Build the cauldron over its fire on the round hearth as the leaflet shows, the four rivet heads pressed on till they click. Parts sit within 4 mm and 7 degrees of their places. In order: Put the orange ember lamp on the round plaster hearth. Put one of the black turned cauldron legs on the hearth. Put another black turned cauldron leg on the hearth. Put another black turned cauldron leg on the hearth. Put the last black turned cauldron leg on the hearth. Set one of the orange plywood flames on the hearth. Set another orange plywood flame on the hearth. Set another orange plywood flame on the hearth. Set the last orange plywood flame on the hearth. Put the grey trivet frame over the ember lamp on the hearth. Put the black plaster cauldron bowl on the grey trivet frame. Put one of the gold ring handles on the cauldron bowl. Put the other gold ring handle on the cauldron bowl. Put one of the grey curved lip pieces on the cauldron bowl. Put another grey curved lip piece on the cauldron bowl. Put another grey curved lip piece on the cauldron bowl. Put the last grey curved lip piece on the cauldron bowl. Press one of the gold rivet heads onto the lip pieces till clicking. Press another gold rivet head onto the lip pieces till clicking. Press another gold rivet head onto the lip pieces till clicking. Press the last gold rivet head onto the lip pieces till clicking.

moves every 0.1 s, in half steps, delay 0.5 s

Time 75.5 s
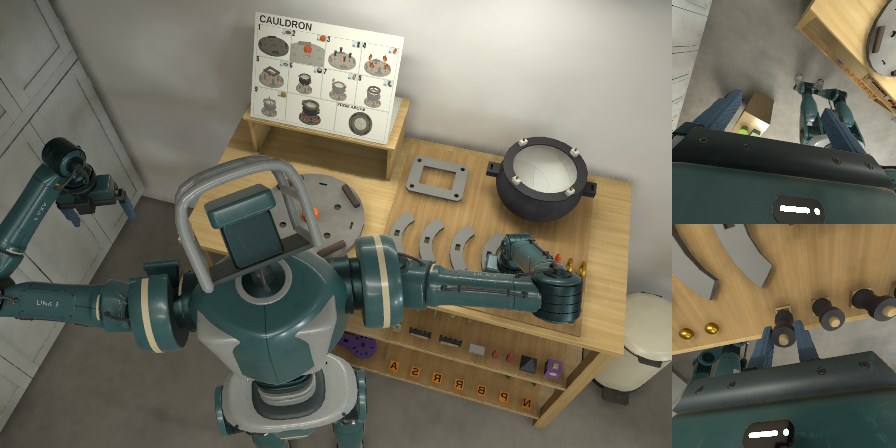C558 R593850422499600499596501472029e592747365 L363773426500600499599500511110e326751369

R435496588
R431498584
R429500580
R425500579
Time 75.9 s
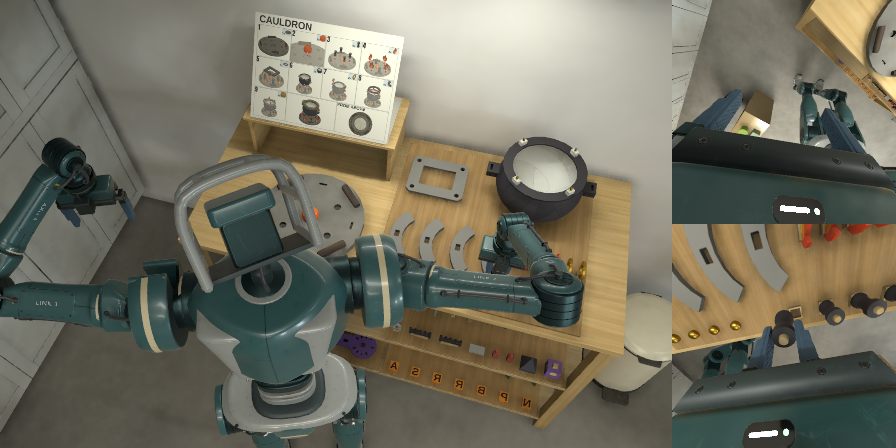C558 R588840430499600499596501472029e592747366 L363773426500600499599500511110e326751369

R420498575
R418498571
R416500568
R413500564
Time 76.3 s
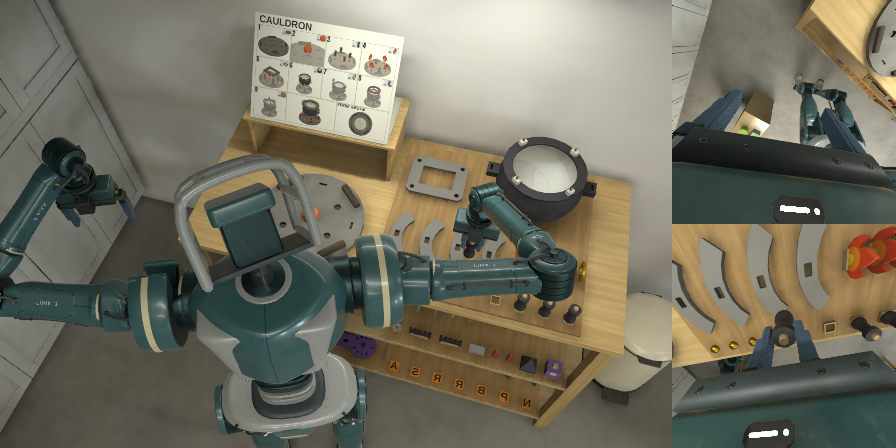C558 R574839449499600499596501472029e594756383 L363773426500600499599500511110e326751369

R409498562
R408498556e455526578
R406498552e448520577
R404498550e442516575
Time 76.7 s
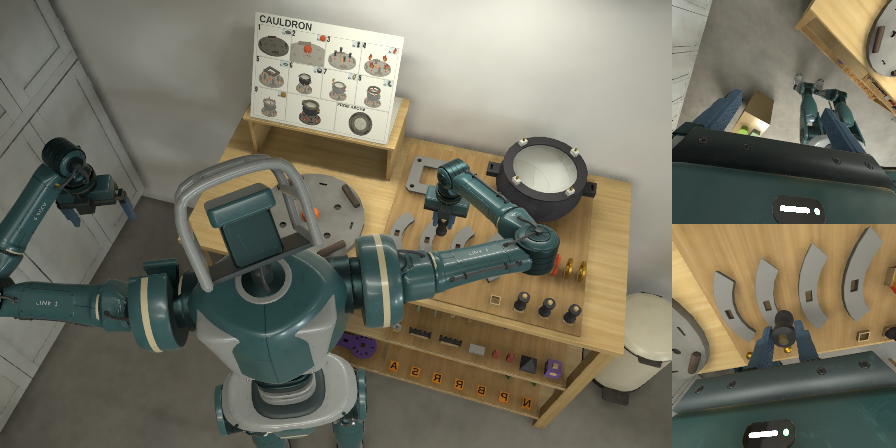C558 R557839466499600499596501472029e591765403 L363773426500600499599500511110e326751369

R401498545
R399498541
R399500537
R398502533
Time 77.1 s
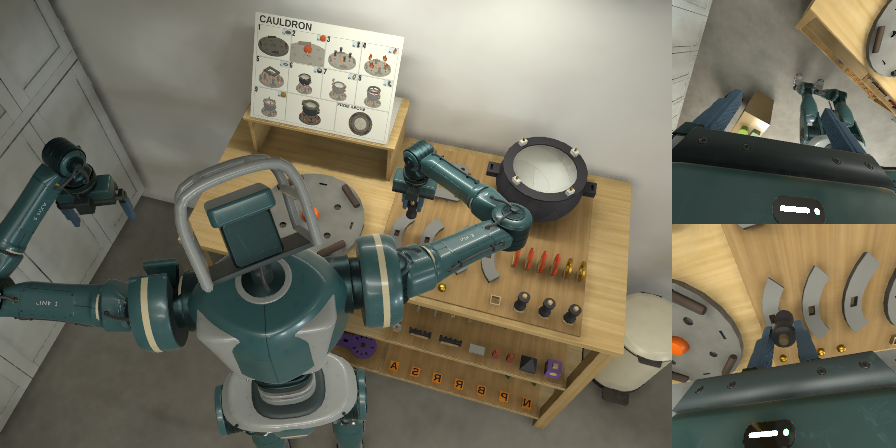C558 R537839479499600499596501472029e582772421 L363773426500600499599500511110e326751369

R400506529
R412514522e429508538
R427524516
R455538510
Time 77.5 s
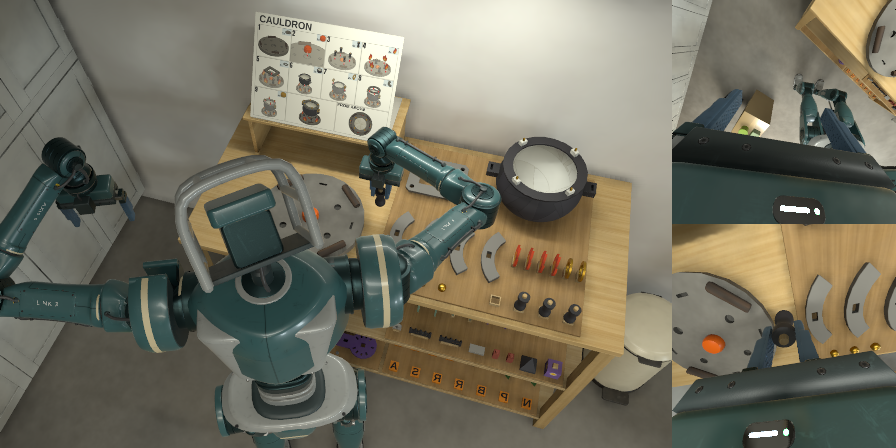C558 R515838490499600499596501472029e568776437 L363773426500600499599500511110e326751369

R480548502
R496540500
R500526500502500500500
R500514500
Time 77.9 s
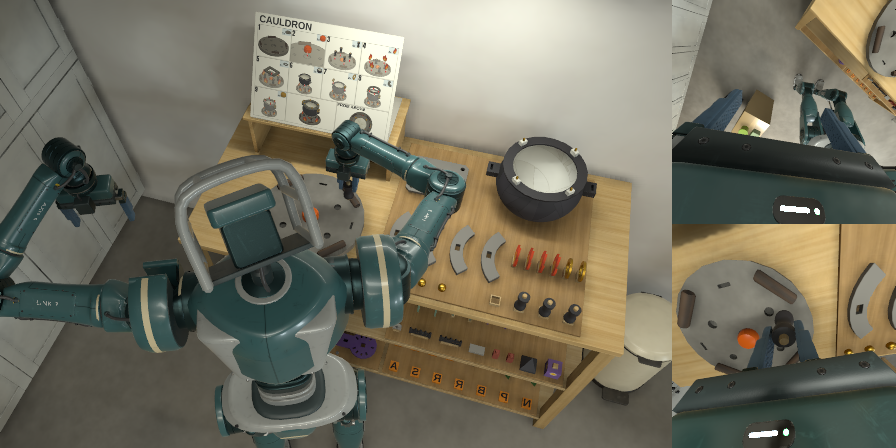C558 R493840496499600498596500472029e551779449 L363773426500600499599500511110e326751369

hold
hold
hold
hold
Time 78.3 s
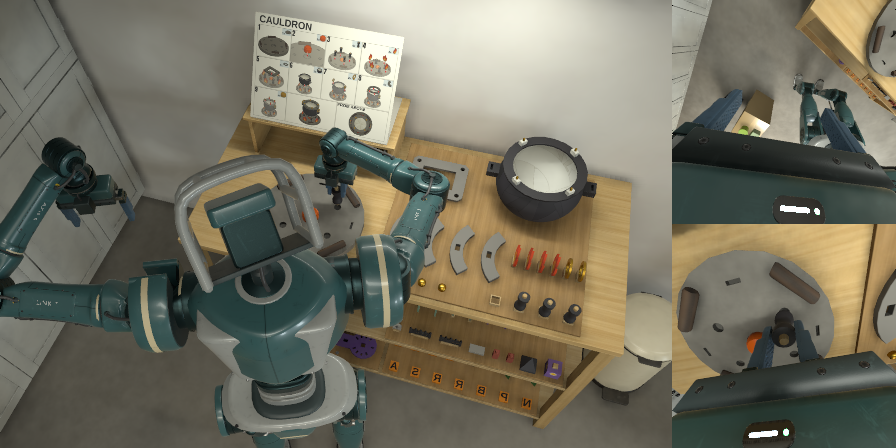C558 R487849498499600499596501472029e545783450 L363773426500600499599500511110e326751369

R500502498
R500506496
R499508494
R500510496
R500512500
R500512500
R500510500
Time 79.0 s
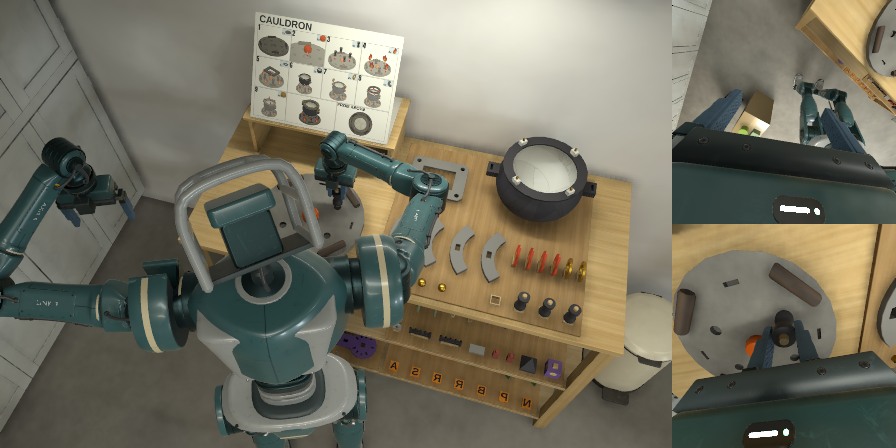C558 R487851497499600500596501472029e544784450 L363773426500600499599500511110e326751369

R500512500
R500512500
R500510500
hold
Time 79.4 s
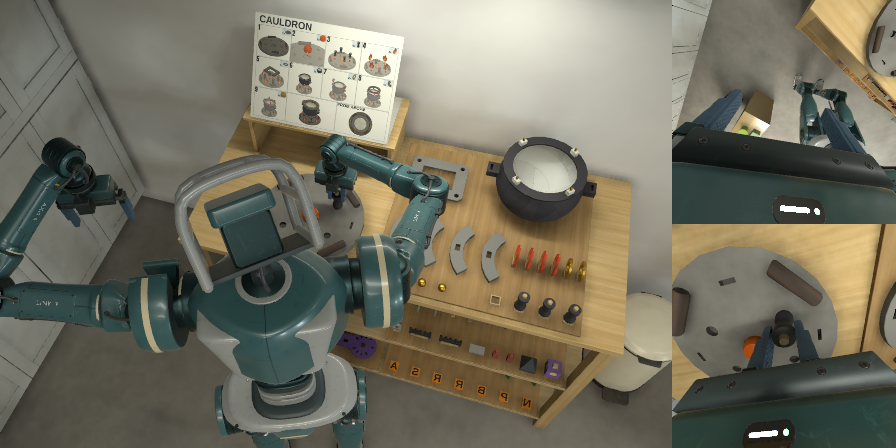C558 R487853497499600499596501472029e544785450 L363773426500600499599500511110e326751369

hold
hold
R500500500
hold
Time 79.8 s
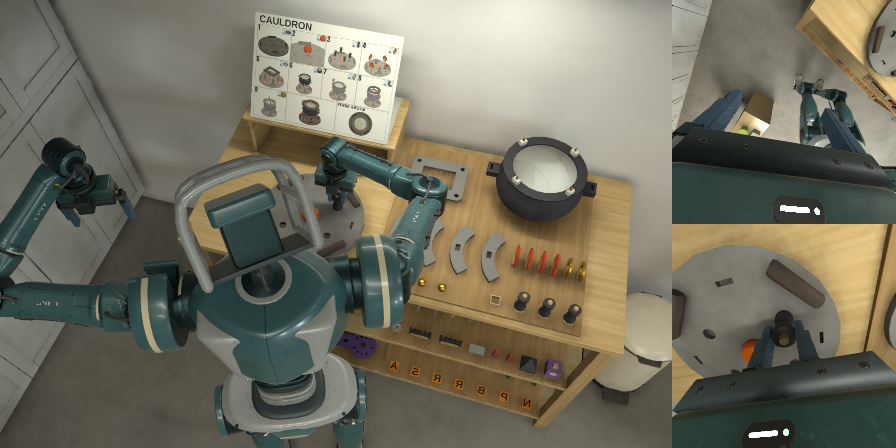C558 R487856497499600499596501472029e544787449 L363773426500600499599500511110e326751369

hold
hold
R500500500500500500514
hold
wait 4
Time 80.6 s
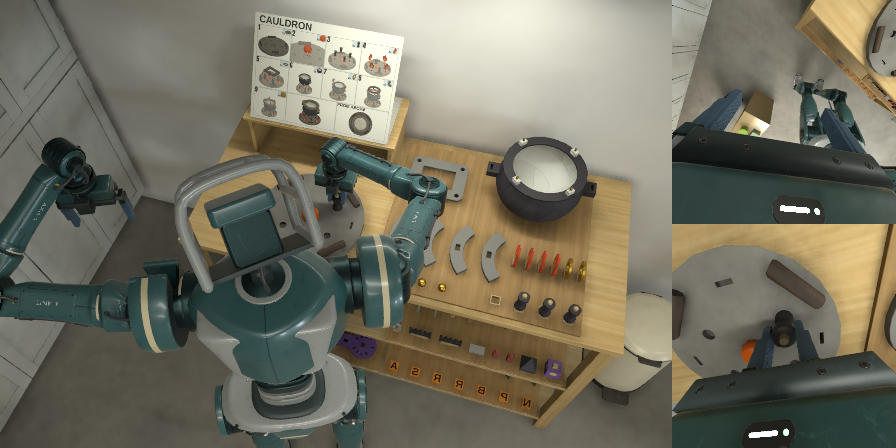C558 R487856497499600499596501472029e544787449 L363773426500600499599500511110e326751369

R500490500
R500476500
R502456500
R506442499
R524446496498500500500
R547460492
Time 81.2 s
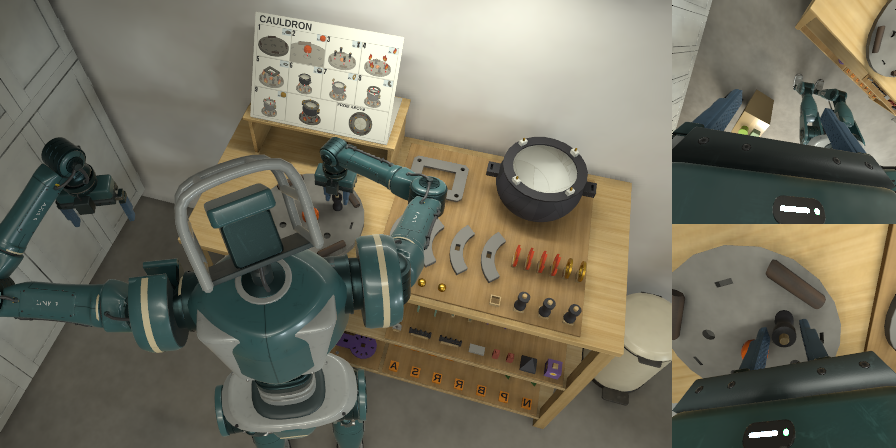C558 R487856497499600499596501472043e544787449 L363773426500600499599500511110e326751369

R575474483
R592484478
R598492473e580480451
R600498469
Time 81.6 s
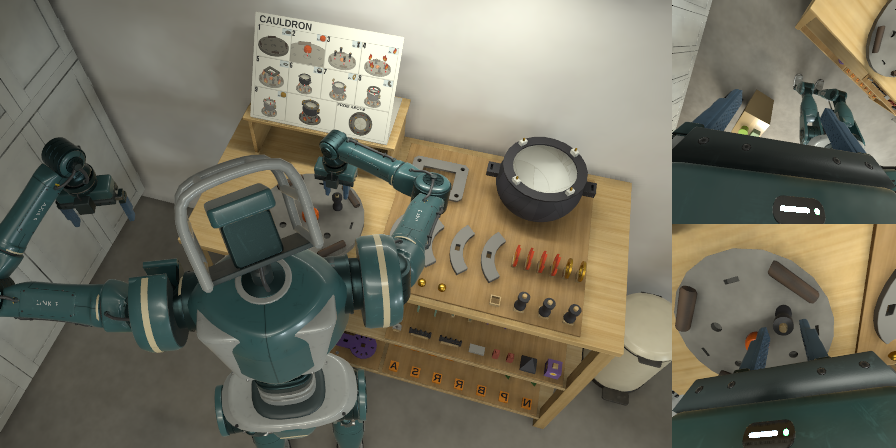C558 R488847497499600500596501472043e546783450 L363773426500600499599500511110e326751369

R600500467
R599500465
R597500461
R597500458
